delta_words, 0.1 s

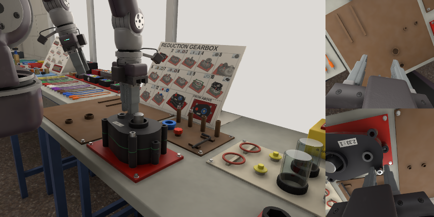R -84 190 603, 1 100 0, -70 0 71, 21. L -285 121 829, 30 95 4, 12 1 -99, 57. Base. Camera 1168, 1 30 95, 100 -3 0

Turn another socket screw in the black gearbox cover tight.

R down 1 tipaway 0 L right 0 B500500500
